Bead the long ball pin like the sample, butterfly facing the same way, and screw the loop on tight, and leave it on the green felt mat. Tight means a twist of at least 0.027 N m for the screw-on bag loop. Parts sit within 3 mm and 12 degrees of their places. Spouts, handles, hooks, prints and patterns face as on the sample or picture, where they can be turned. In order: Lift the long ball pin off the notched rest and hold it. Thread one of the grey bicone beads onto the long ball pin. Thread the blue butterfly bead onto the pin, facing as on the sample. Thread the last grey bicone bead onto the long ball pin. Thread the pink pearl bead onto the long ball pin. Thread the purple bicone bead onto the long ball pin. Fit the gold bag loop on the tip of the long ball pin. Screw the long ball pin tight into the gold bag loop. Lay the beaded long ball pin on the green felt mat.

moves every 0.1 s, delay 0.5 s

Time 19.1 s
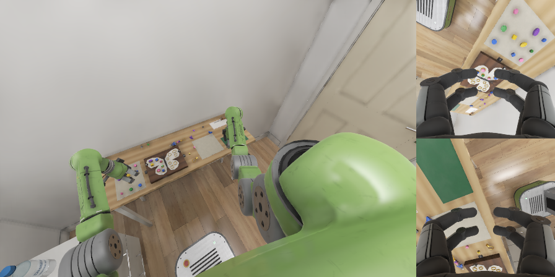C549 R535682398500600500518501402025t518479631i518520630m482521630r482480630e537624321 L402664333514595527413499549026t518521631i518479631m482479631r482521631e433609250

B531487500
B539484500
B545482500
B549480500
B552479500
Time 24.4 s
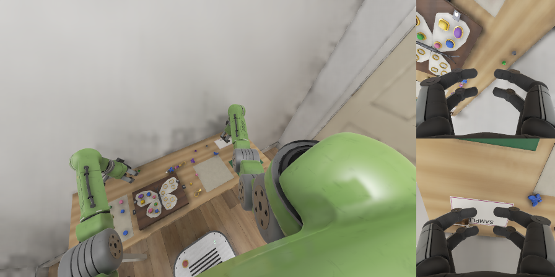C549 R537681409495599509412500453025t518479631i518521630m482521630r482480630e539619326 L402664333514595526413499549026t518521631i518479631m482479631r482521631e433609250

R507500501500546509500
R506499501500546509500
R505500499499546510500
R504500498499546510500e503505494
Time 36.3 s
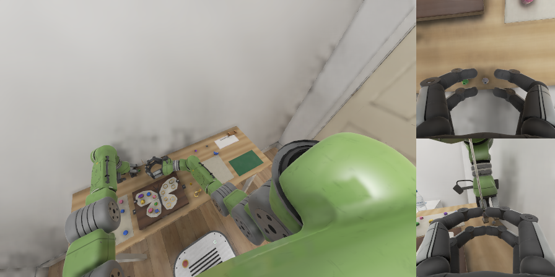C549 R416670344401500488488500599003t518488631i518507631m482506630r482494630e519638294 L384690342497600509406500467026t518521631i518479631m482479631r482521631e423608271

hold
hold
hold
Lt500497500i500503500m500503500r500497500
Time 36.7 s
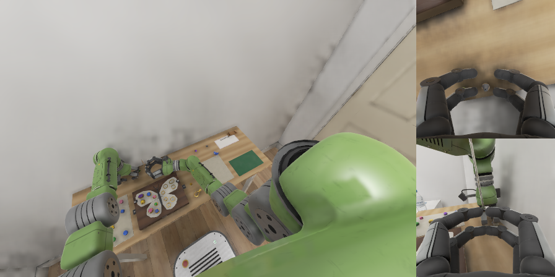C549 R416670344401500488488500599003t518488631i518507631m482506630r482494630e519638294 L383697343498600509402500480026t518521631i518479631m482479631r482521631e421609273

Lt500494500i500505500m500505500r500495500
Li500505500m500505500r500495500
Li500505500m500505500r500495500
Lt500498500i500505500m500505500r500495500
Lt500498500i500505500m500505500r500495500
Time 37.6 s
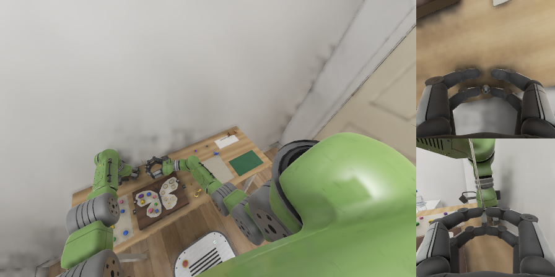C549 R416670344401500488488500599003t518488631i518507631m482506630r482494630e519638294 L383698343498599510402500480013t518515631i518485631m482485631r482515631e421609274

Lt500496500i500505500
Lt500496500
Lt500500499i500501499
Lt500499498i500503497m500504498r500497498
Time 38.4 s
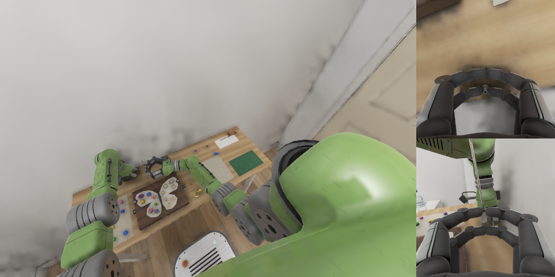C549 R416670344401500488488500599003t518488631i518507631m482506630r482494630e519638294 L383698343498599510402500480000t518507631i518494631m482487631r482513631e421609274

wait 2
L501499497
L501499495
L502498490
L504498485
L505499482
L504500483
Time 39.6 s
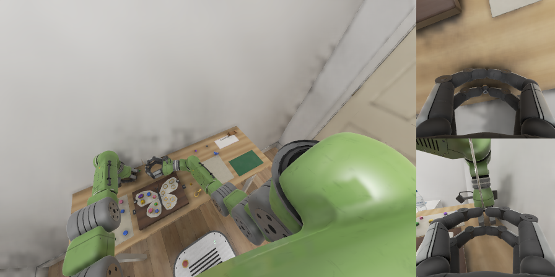C549 R416670344401500488488500599003t518488631i518507631m482506630r482494630e519638294 L384698339498599510402500480000t518508630i518495630m482487631r482513630e424613268

Lt500512501i500485500m500492500r500507500
Lt500510501i500487501r500508501
Lt500505500r500505500
hold
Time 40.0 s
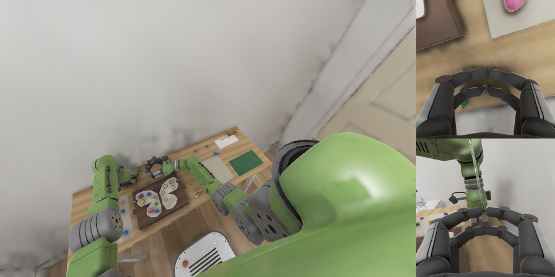C549 R416670344401500488488500599003t518488631i518507631m482506630r482494630e519638294 L385698335498599510402500480000t518508630i518495630m482487631r482513630e425614265

hold
Li500499500
hold
hold
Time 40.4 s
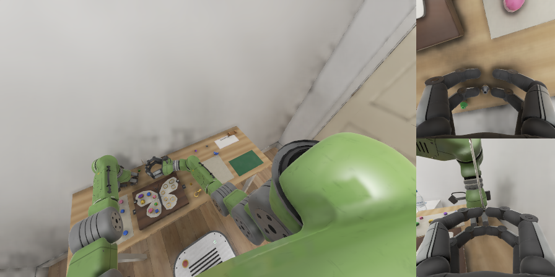C549 R416670344401500488488500599003t518488631i518507631m482506630r482494630e519638294 L385698335498599510402500480023t518520631i518481630m482480631r482520631e425614265

hold
L501498500
L500496502
L499493506
L498490511
L498489514501500500500
L498491516
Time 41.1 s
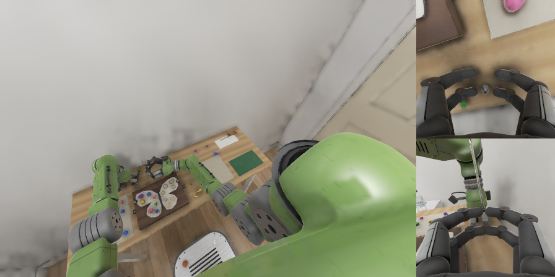C549 R416670344401500488488500599003t518488631i518507631m482506630r482494630e519638294 L385698335498599510402500480026t518521631i518479631m482479631r482521630e425614265

L499501512
L499509507
L500510501501500501500
L500505500
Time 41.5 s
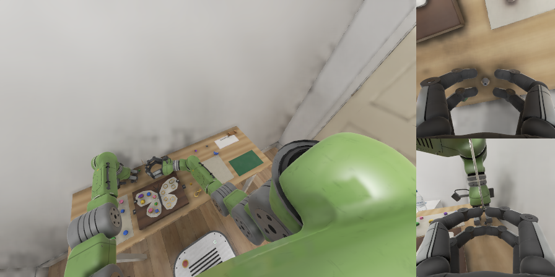C549 R416670344401500488488500599003t518488631i518507631m482506630r482494630e519638294 L384694340498599510402500480026t518521631i518479631m482479631r482521630e423611269

hold
hold
hold
Lt500495500i500505500m500505500r500495500
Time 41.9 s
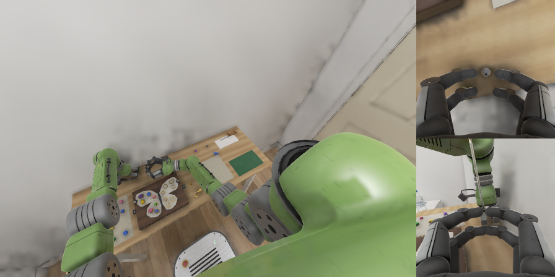C549 R416670344401500488488500599003t518488631i518507631m482506630r482494630e519638294 L383697343498599511402500480026t518521631i518479631m482479631r482521630e422609272

hold
Lt500496500i500505500m500505500
Lt500497500i500505500m500505500r500495500
Li500505500m500505500r500495500
Lt500497500i500505500m500505500r500495500
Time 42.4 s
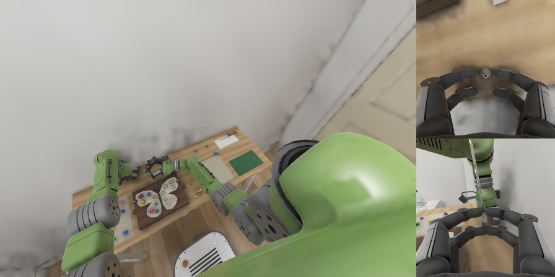C549 R416670344401500488488500599003t518488631i518507631m482506630r482494630e519638294 L383697343497599511402500480026t518521631i518479631m482479631r482521630e422610273

Lt500497500i500505500m500505500r500495500
Lt500501500i500500499m500505500r500495500
Lm500505500r500495500
Lm500505500r500495500
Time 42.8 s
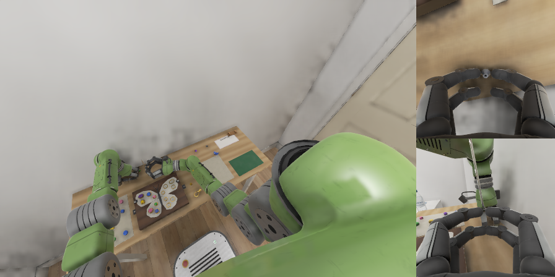C549 R416670344401500488488500599003t518488631i518507631m482506630r482494630e519638294 L383697343497599511402500480014t518515631i518485631m482486631r482515630e422610272

Lt500497499i500503499m500502499r500499499
Lt500495498i500506498m500504497r500496497
hold
Lt500496498i500507497m500504497
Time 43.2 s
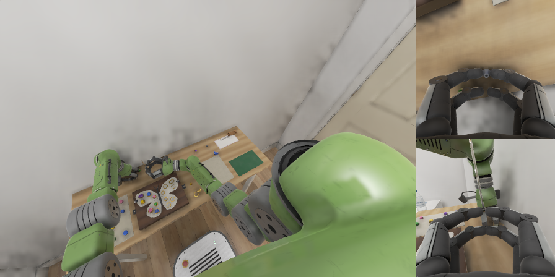C549 R416670344401500488488500599003t518488631i518507631m482506630r482494630e519638294 L383697343497599511402500480012t518515631i518487631m482491631r482509630e422610273

Lr500496498
Lm500504498
hold
R501499499498500500500 L501498499
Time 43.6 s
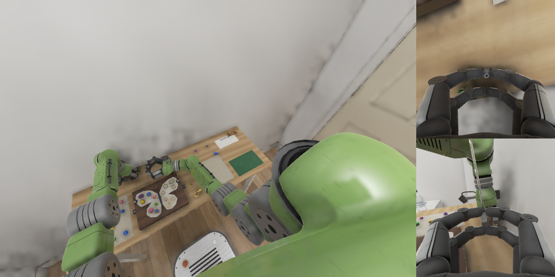C549 R416670344401500488488500599003t518488631i518507631m482506630r482494630e519638294 L383697343497599511402500480010t518514630i518488630m482494630r482507630e422610272

R501499498494500499500 L501496499
R501499498492500499500 L502488499500501500500
R501499498491500499500 L503476499500503499500t500495498i500507496m500505497r500495497
R501499498493500499500 L507464499500510499500
R501499498496500500500 L512456499499520498500t500494497i500509495m500507496r500493496
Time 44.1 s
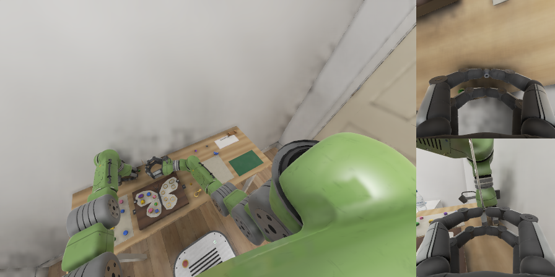C549 R416670344401500488488500599003t518488631i518507631m482506630r482494630e519638294 L383697343497599511402500480009t518514630i518489630m482494630r482506630e422610272

L518452499499529497500i500510495m500508496r500492496
L520451500500534496500t500493497i500511494m500509495
L521453499501537496500t500493496i500512493r500491495
L521453499502539496500t500492496i500513492m500510494r500490494
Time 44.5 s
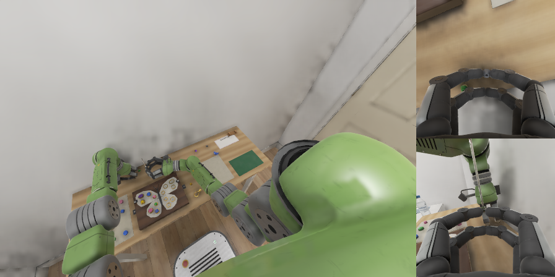C549 R416670343401500488488512599003t518488631i518507631m482506630r482494630e520638294 L384691343498599512401500483009t518513630i518489630m482494630r482506629e423608270

L521454497502539495500
L521453497504539495500
L521453497505539495500
Rt500508496 L522453496506538495500
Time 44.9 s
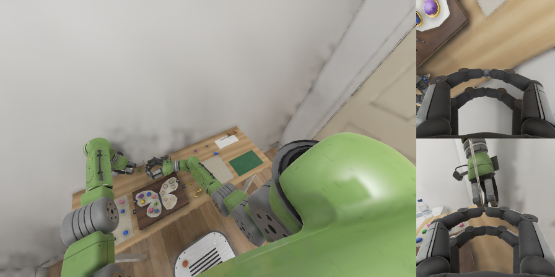C549 R416670343401499488488514598003t518488631i518507631m482506630r482494630e519638294 L391672344506599511403504524008t518513631i518489631m482495630r482506629e425603269

L527455498506535495500i500514491m500511493r500490494
L535461500506531495500
L539473503504523496500
L538489505502512498500
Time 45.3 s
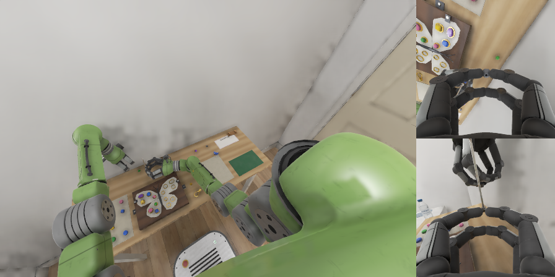C549 R416670343401499488488514598003t518488631i518507631m482506630r482494630e519638294 L399653343517598510430505571008t518513631i518488631m482495630r482506629e426596269

L530499505
L518502503
L508500501
hold
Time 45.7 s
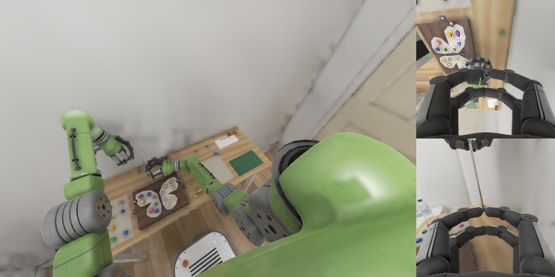C549 R416670343401499488488514598003t518488632i518507631m482506630r482494630e520638294 L411636343527596508470501595008t518513631i518489631m482495630r482506629e429589269

hold
hold
hold
hold
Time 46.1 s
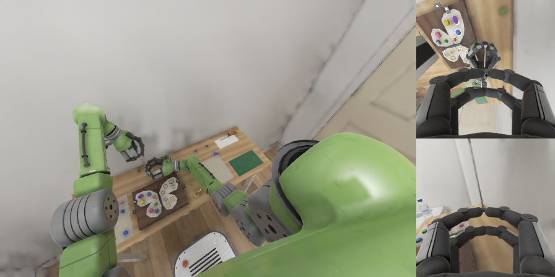C549 R416670343401499488488514598003t518488632i518507631m482506630r482494630e519638294 L421635345528596507476500597008t518513631i518489631m482495630r482506629e432589270

hold
hold
hold
hold
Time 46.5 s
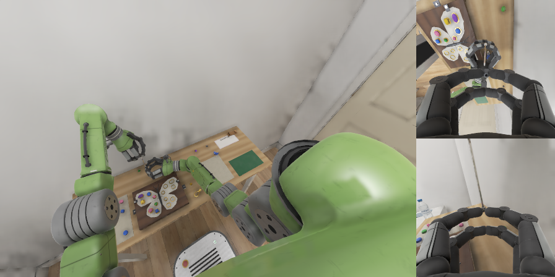C549 R416670343401499488488514598003t518488632i518507631m482506630r482494630e519638294 L422635345528596507476500597008t518513631i518489631m482495630r482506629e432589270

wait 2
L501502499
L501505498
L502506497
L502506497
L502505497
L502505497
L502504498
L501504499
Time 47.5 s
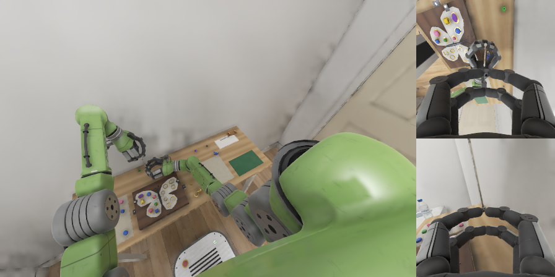C549 R416670343401499488488514598003t518488632i518507631m482506630r482494630e519638294 L422637345528596507476500597008t518513631i518489631m482495630r482506629e432590269

L501503500
L502503500
L504503500
L504503499
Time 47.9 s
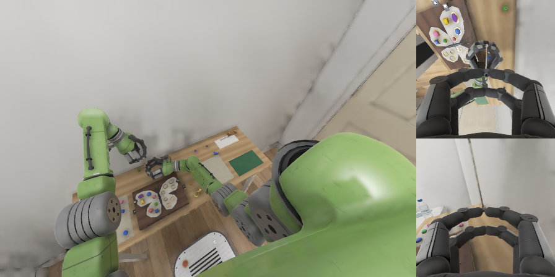C549 R416670343401499488488514598003t518488632i518507631m482506630r482494630e519638294 L423639344528596507476500597008t518513631i518489631m482495630r482506629e433592268

L503502499500500504500
L501502499500500508500
L502504499499500513500
L502505498499499516500
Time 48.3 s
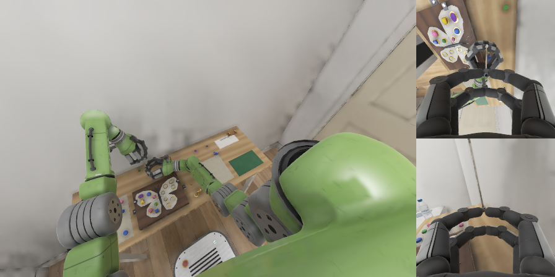C549 R416670343401500488488514598003t518488632i518507631m482506630r482494630e519638294 L423641344528596507476500597008t518513631i518489631m482495630r482506629e433593269

L502503499500499516500
L501503499500500512500
L501506499499500507500
L500509499
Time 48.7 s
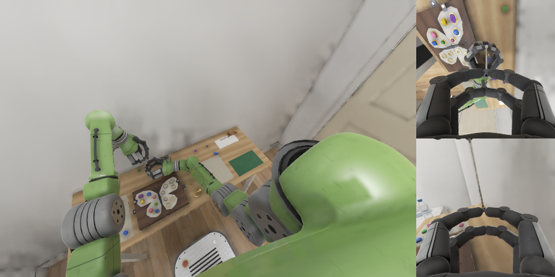C549 R416670343401499488488514598003t518488632i518507631m482506630r482494630e519638294 L424642344521597507476499597008t518513631i518489631m482495630r482506629e436595268

Rt500509495 L499512499500500500500
L498515499
L499518498
L499519498
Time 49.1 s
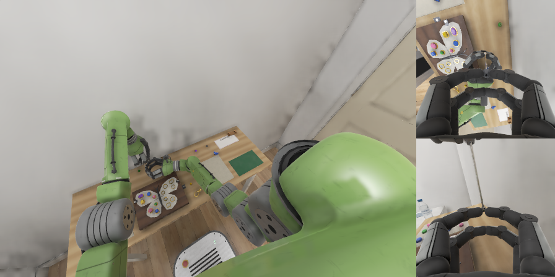C549 R416670343401499488488514598003t518488632i518507631m482506630r482494630e519638294 L423644345502600506476495597008t518513631i518489631m482495630r482506629e440598268

L499518499
L499515500
L499511499
L500507499
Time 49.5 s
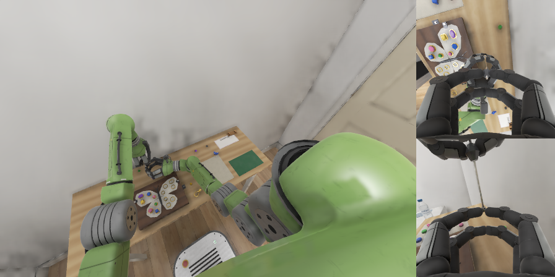C549 R416670343401499488488514598003t518488632i518507631m482506630r482494630e519638294 L423650345501600505476495597008t518513631i518489631m482495630r482506629e441601267

L501503499
hold
hold
hold
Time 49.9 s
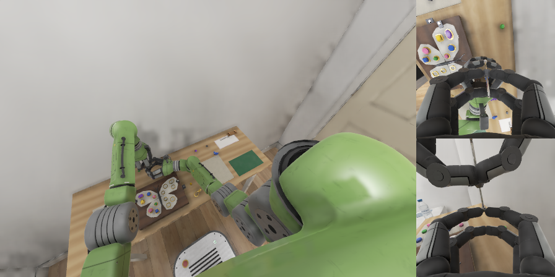C549 R416670343401499488488514598003t518488632i518507631m482506630r482494630e519638294 L422657345501600505476495597008t518513631i518489630m482495630r482506629e440605267

Lt500496498i500508496m500506497r500494497
Lt499500500i500501500m500501500r500499500
Lt500501500i500499500m500499500r500501500
Lt500502500i500498500m500499500r500501500
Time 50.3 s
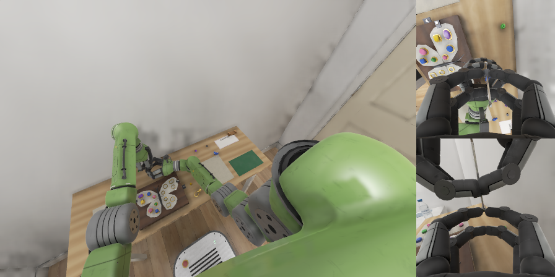C549 R416670343401499488488514598003t518488632i518507631m482506630r482494630e519638294 L422658344501600505476495597008t518513631i518489630m482495630r482506629e441605267

Lt500502499i500498499m500498499r500502499
Lt500503500i500496500m500496500r500504500
Lt500508500i500491500m500488500r500512500
Lt500506500i500493500m500488501r500512501
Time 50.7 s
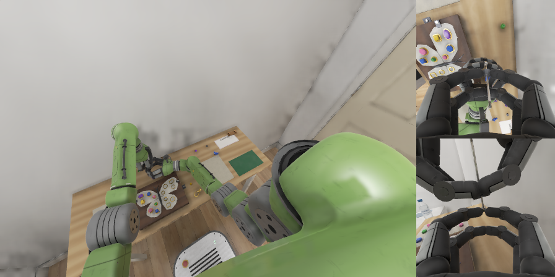C549 R416670343401499488488514598003t518488632i518507631m482506630r482494630e519638294 L422658345501600505476495597010t518514631i518488631m482494630r482507630e441605267

Lt500503500
Lm500495500
hold
hold
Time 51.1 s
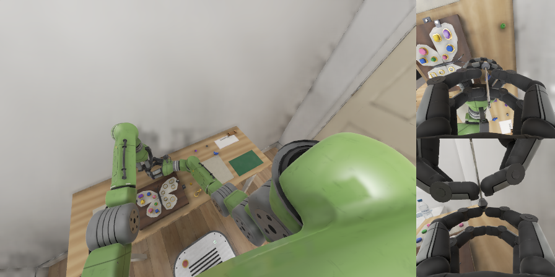C549 R416670343401499488488514598003t518488632i518507631m482506630r482494630e519638294 L422658345501600505476495597019t518518631i518484631m482489630r482512630e441605267

hold
hold
hold
hold
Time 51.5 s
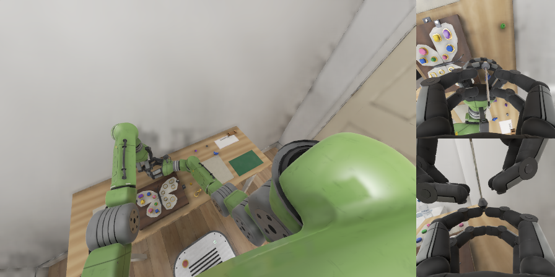C549 R416670343401499488488514598003t518488632i518507631m482506630r482494630e519638294 L422658345501600505476495597026t518521631i518479630m482480630r482520630e441605267

R503499499 L498498498t500505499i500495500m500495500r500505500
R508499498500500499500 L494497497
R519499498500500497500 L484495495t500504500
R530499497499500496500 L475493493500499500500r500502500
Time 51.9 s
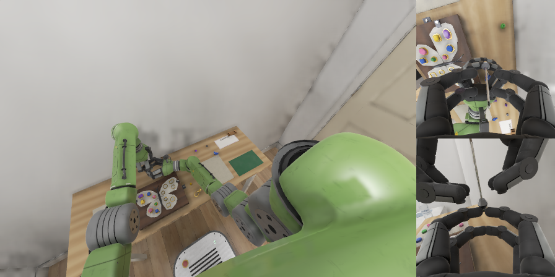C549 R416670343401499488488514598003t518488632i518507631m482506630r482494630e519638294 L422658345501600505476495597026t518521631i518479630m482479630r482521630e441605267

R535499497499500496500 L471493492499491500500
R534499497499500496500 L472495493498481500500
R524499498500500497500 L479499495497471500500
R513499499t500509494i500487492 L485502498496465501500
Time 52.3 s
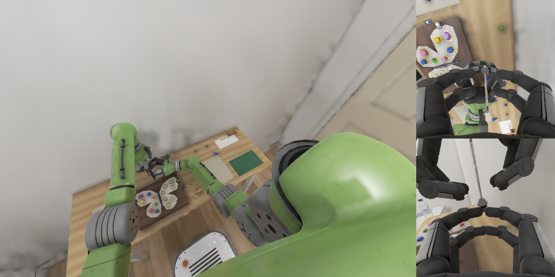C549 R419670343401501488489514598003t518488632i518507631m482506630r482494630e522639292 L419658344501600505476495597035t518526630i518475630m482475630r482525631e439605266

R505499499 L491505499495462501500
R502499500 L492506499495461502500
L494507498496460503500
Re499499502 L495507498497460503500e497499509
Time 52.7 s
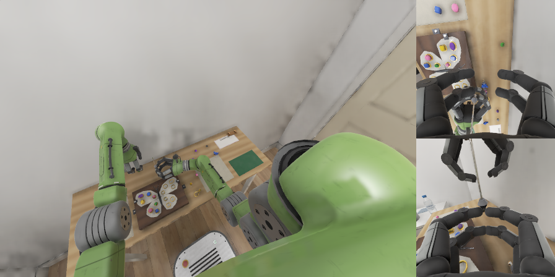C549 R432670343401507489490516598003t518488632i518507631m482506630r482494630e529640285 L408656342501600503453498588036t518526631i518474631m482474630r482526631e434602268

L495507497497461504500e497501509
L495507496497461504500e497502509
Re499501501 L496506496497461505500e497502508
L496506496497461506500e497499508
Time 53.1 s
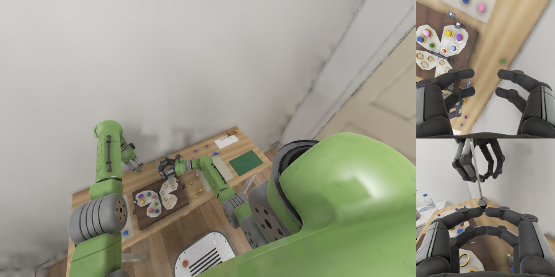C549 R434670343401507488490516598003t518488632i518507631m482506630r482494630e529640285 L405659341499600496414501550036t518526631i518474631m482474630r482526631e433598271

Re499497502 L496505495497461506500e497501507
L496505494497461507500e497500506
L496506493497461507500e498503505
L497505493498461508500e498499505
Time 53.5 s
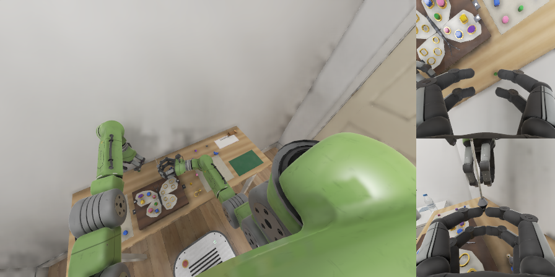C549 R434670343401507488490515598003t518488631i518507631m482506630r482494630e529640285 L402661340497599490400497497036t518526631i518474631m482474630r482526631e432598274

Re499499502 L498505491498461509500e499503503
L498503491498461510500e499500503
L499505490498461510500e499501503
L499504491499462510500e500501503
